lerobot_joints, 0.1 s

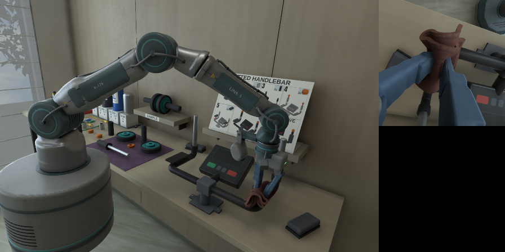R joints 81 52 70 1 59 -59, 137 -677 150, 0 2 -100, 39 92 2, 14. Torso joints 283. Base. Camera -540 -624 579, 91 26 -32, 29 -96 4
{"j1.pos": 81.2, "j2.pos": 52.1, "j3.pos": 69.5, "j4.pos": 0.5, "j5.pos": 59.1, "j6.pos": -58.6, "grip.pos": 15, "t1.pos": 282.8, "forward.pos": 0.0, "left.pos": 0.0, "turn_left.pos": 0.0}

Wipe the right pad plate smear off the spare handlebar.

{"j1.pos": 81.1, "j2.pos": 52.7, "j3.pos": 69.8, "j4.pos": 0.3, "j5.pos": 57.8, "j6.pos": -58.4, "grip.pos": 0, "t1.pos": 282.8, "forward.pos": 0.0, "left.pos": 0.0, "turn_left.pos": 0.0}
